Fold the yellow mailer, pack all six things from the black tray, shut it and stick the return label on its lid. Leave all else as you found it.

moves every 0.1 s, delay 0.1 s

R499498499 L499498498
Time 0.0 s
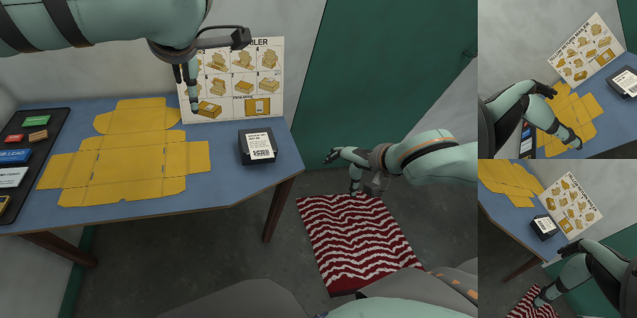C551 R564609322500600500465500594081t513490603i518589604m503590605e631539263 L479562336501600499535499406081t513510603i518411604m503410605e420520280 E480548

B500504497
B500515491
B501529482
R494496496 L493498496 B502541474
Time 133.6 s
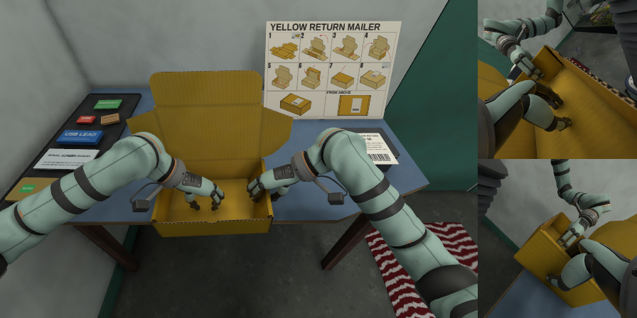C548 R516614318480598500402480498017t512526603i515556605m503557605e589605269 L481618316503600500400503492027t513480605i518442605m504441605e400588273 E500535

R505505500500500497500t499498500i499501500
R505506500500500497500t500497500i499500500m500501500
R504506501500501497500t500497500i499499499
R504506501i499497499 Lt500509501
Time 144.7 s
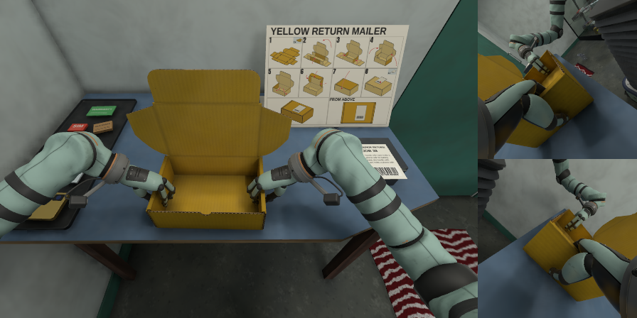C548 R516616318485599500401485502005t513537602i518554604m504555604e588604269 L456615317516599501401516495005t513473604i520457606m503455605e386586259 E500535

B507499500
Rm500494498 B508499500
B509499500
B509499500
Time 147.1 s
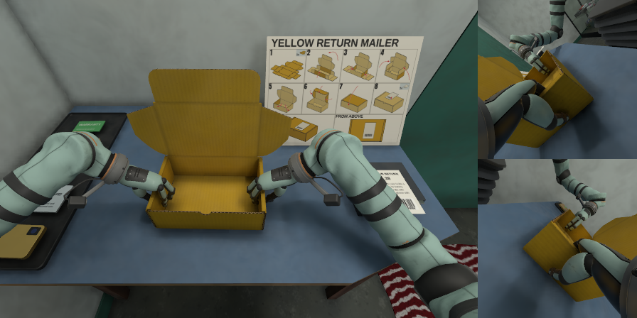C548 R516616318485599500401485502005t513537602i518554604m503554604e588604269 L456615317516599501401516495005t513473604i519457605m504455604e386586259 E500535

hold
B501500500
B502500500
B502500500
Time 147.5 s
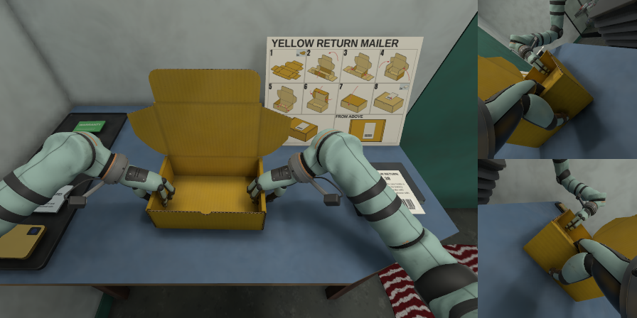C548 R516616319485599500401485502005t513537602i518554604m503554604e588604269 L456615317516599501401516495005t513473604i519457605m504455604e386586259 E500535

B502499500
B503499500
B504500500
B504500500
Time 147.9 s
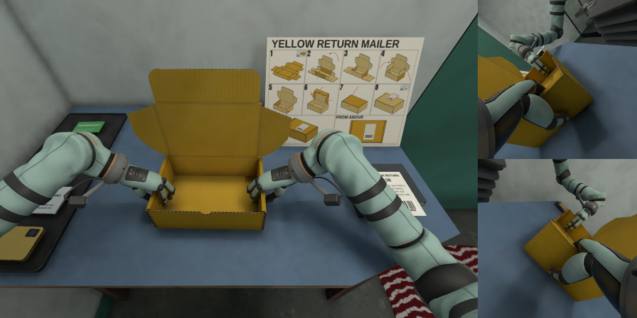C548 R516616319485599500401485502005t513537602i518554604m503554604e588604270 L456615317516599501401516495005t513473604i519457605m504455604e386586259 E500535

Ri499491497m500493497 Lt503483494i497515492m500504498 B504499500
B504499500
B505500500
Li499514493 B505500500
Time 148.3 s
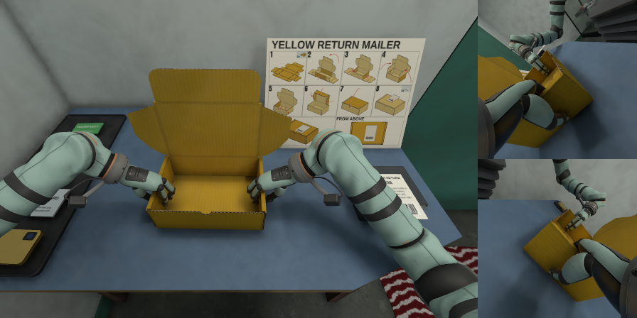C548 R516616318485599500401485502005t513537602i517554604m503554604e588604269 L456615317516599501401516495005t513473604i517457605m504455604e386586259 E500535

B505499500
B505499500
B505500501
Li501513494m500505498 B505500501
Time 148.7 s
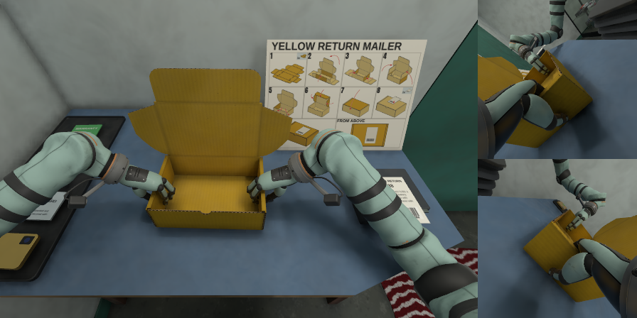C548 R516616318485599500401485502005t513537603i517554604m503554604e588604270 L456615317516599501401516495005t512473604i515457605m504455604e386586259 E500535

L500499500 B505499500
B505499500
Lt501483494i493516492 B505500500
B504500500
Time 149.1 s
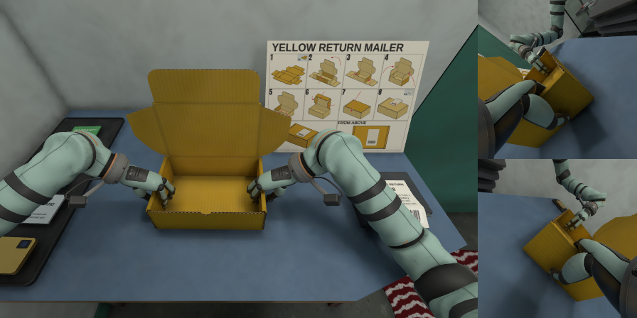C548 R516616318485599500401485502005t513537603i517554604m503554604e588604269 L456615317516599501401516495004t515473604i523458605m504455604e386586259 E500535

B504499500
B504499500
Li497515493 B503500500
B502500500
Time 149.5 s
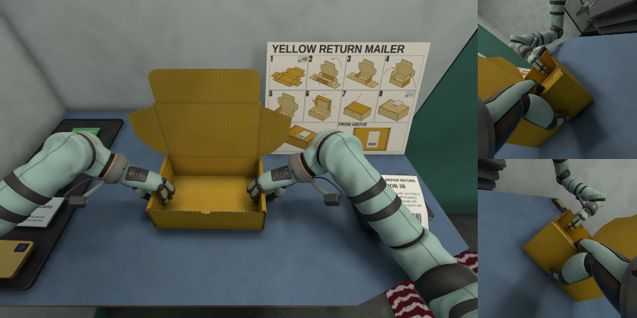C548 R516616318485599500401485502005t513537603i517554604m503554604e588604269 L456615317516599501401516495005t513473604i519457605m504455605e386586259 E500535

B502500500
hold
hold
hold
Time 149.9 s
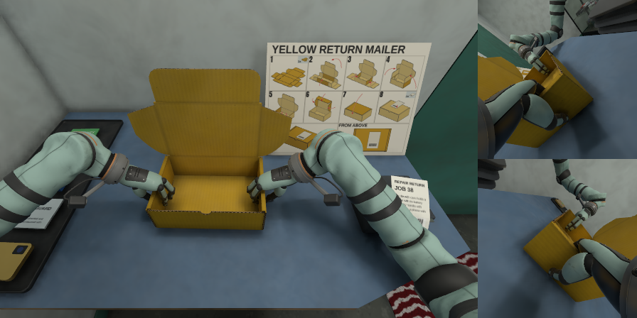C548 R516616318485599500401485502005t513537603i517554604m503554604e588604269 L456615317516599501401516495005t513473604i517457605m504455605e386586259 E500535

hold
hold
hold
hold
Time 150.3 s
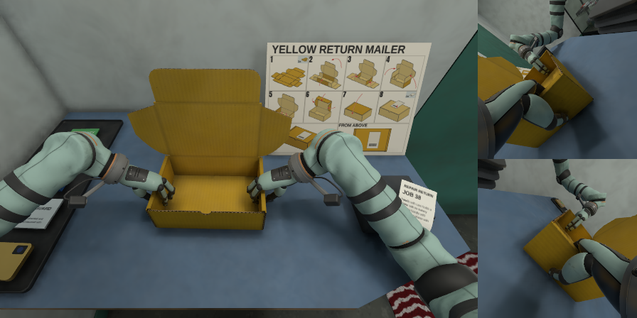C548 R516616318485599500401485502005t513537603i517554604m503554604e588604269 L456615317516599501401516495005t512473604i517457605m504455605e386586259 E500535

R508498496 L508499497
R515498494500501500500 L514499496500501500500
R516499493 L515499496
R513500494500501501500 L513500497500501500500
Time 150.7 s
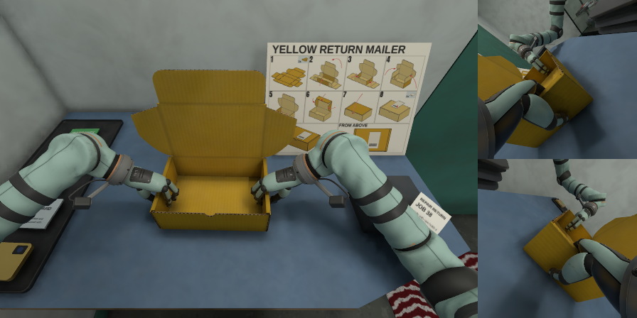C548 R520616317485599500401485503005t513537603i517554604m503554604e592604267 L460615316516599500401516496005t512473604i517457606m504455605e388587260 E500535

R508503497 L508503498
R503505499 L502505499
R501503499t500511495i500492498 L500504499
L500504499
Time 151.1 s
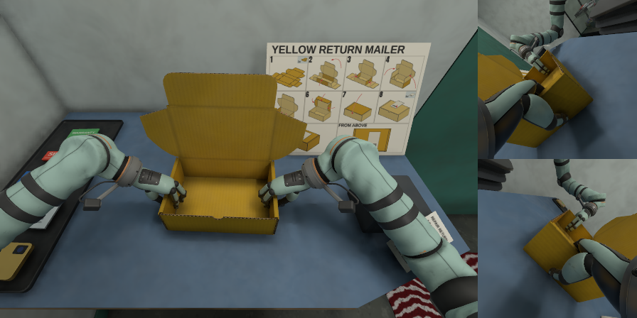C548 R522617316484599501401484503004t513537603i517554604m503554604e593605265 L463616316516599501401516496004t512473604i517457605m504455605e389588262 E500535

hold
hold
hold
hold
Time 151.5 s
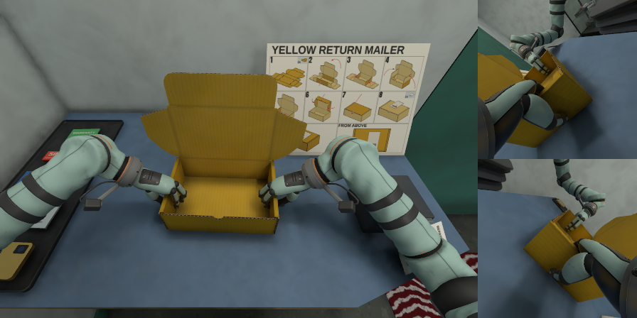C548 R522617317484599501401484503004t512537602i517554605m503554604e593605265 L463616316516599501401516496004t512473604i517457605m504455605e389588262 E500535

R500499500 L500499500
hold
hold
hold
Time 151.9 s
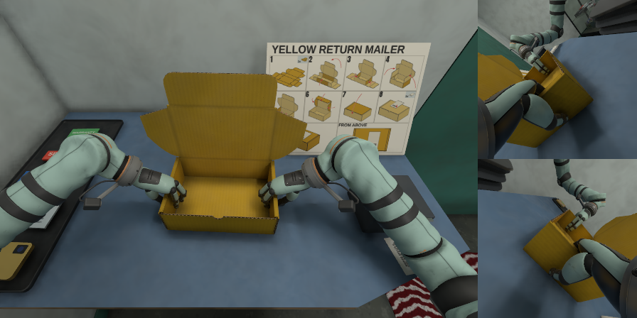C548 R522617316484599501401484503004t512537602i517554605m503554604e593605265 L463616316516599500401516497004t512473604i517457605m504455605e389587262 E500535

hold
R500498499 L500499499
hold
hold
hold
L500498499
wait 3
Rt501508497i500495498m500495498 Lt503488497i499510496m500504498
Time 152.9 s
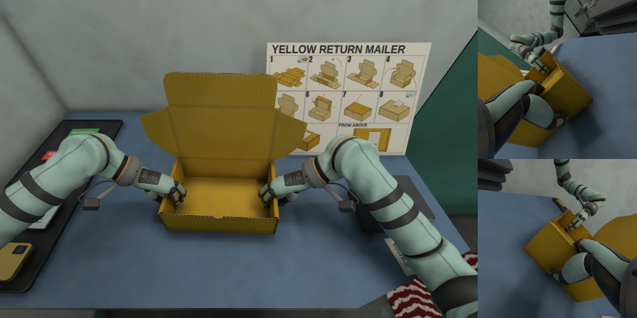C548 R522617316484599500401484503006t512536603i517554604m503554604e594605265 L463616316516599500401516496006t512474604i517456606m504454605e388587261 E500535

Rt500502499i500498499m500499499 Lt501497499i500503499m500501499
Rt500499500i500501500m500501500 Lt500501500i500499500m500499500
Rt500499500i500501500m500501500 Lt500501500m500499500
Rt500498500i500502500m500502500 Lt500502500i500498500m500498500
Rt500498500i500502500m500503500 Lt500502500i500498500m500497500
Rt500490500i500507500m500506500 Lt501506500i500491499m500492500
Rt500482502i500513501m500512501 Lt501511500i500483499m500487500
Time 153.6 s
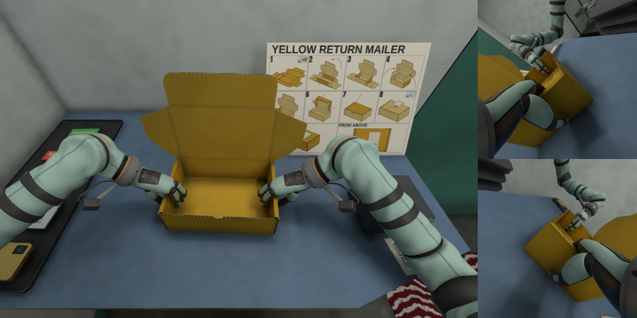C548 R522617316484599500401484503011t512533603i517557605m503557604e594605265 L462616316516599500401516496011t512476604i517453606m504451605e388587261 E500535

Rt500480502i500513501m500512501 Lt501515500i500480499m500483500
Rt500485501i500507500m500508500 Li500485500m500486500
Ri500501500m501502500 Lt500506500
Lt500501500
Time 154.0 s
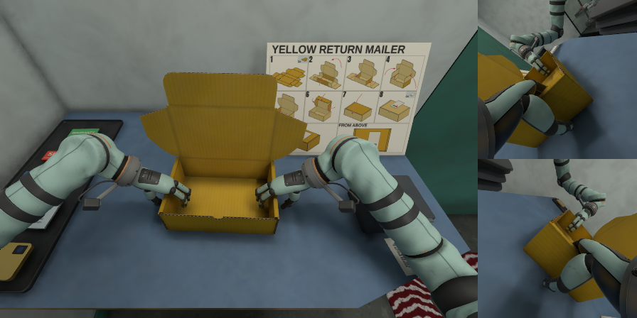C548 R522617316484599500401484503043t512513605i517569605m503569605e594605265 L462616316516599500401516496044t513490604i517434605m504434605e388587261 E500535

Rt500498500 Lt500499500
hold
R500498499 L501496499
R501493499 L500487499
R501485499 L500475499
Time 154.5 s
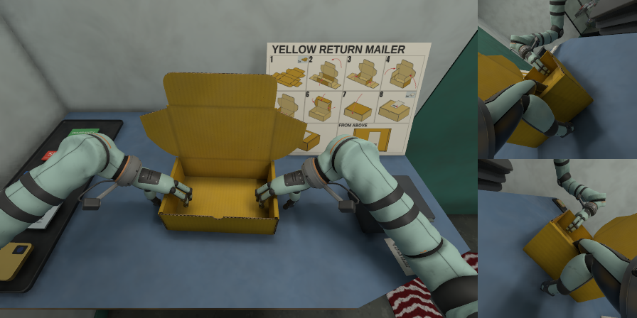C548 R522616316484599500401484503045t512511604i517568606m504568605e594604265 L463614316516599500401516496045t513490604i517432605m503432605e388586262 E500535

R501469499 L500462499i501500500
R501456498 L498456497500499501500
R504456496500503500500e509477516 L489463492500494501500
R508463492500506500500e511482507 L479474487500489500500
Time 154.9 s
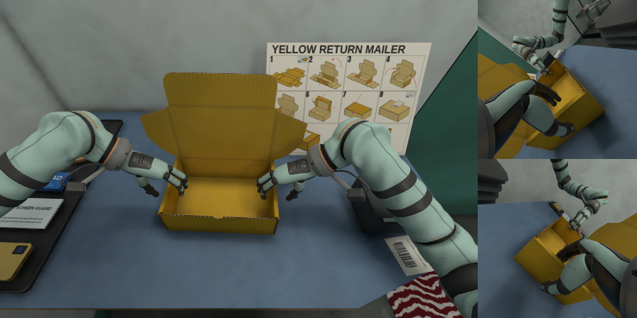C548 R523602316484599501401484504045t512511604i517568606m504568605e598595271 L461598315515599501401515495045t513490604i518432605m504432605e383576263 E500535

R513474486500511499500e518489495 L471482482500485500500
R519484481500515499500 L469487481499484500500
R522488479499517499500 L474491483499486501500
R520490482499516500500 L481493487499490501500
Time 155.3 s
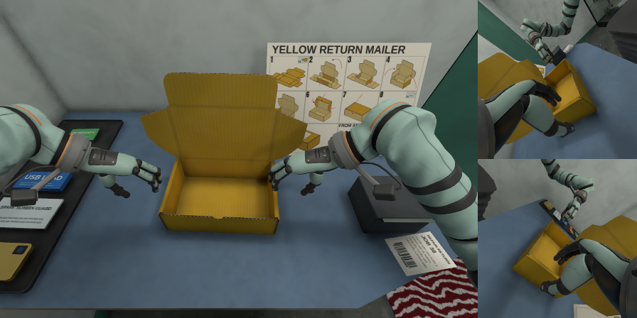C548 R530592310486599504404486523045t512511604i517568606m504568605e609591266 L449592308514599504405515473045t513490604i518432605m504432605e373567248 E500535

R512495490499509500500 L490496494500495500500
R504498497
R500499500
L500499499
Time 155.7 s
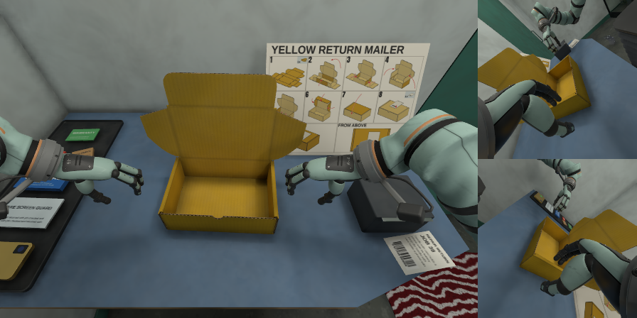C548 R534590306487599505407486534045t512511604i517568606m504568605e612590264 L445590306513599505407514466045t513490604i518432605m504432605e371565244 E500535

hold
hold
R501498498 L501498498
R501498499 L500498498
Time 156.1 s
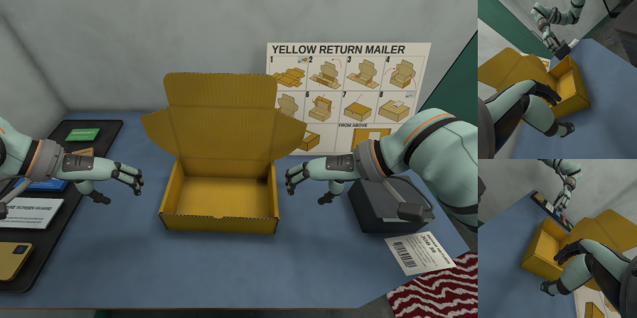C548 R534590306487599504407486534045t512511604i517568606m504568605e612590264 L445590306513599505407514466045t513490604i518432605m504432605e371564244 E500535

R501498499
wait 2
Li500499500
Lt500506501i500492499m500496500
Lt500520499i500477496m500484499
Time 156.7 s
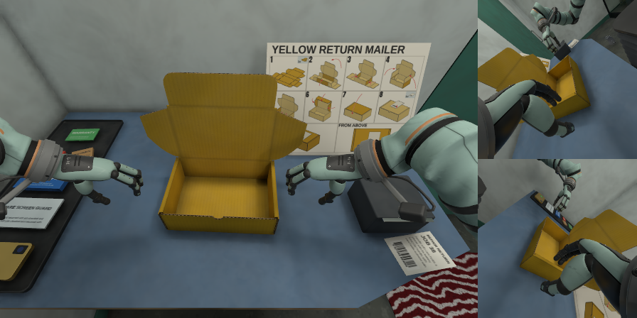C548 R534590306487599504407486534045t512511604i517568606m504568605e612590263 L445590306513599505407514466046t513490604i518432605m504432605e371564243 E500535

Lt500533491i500466489m500472494
Lt500532487i499469487m500466488
Lt498523486i500479488
Lt500512490m500484490
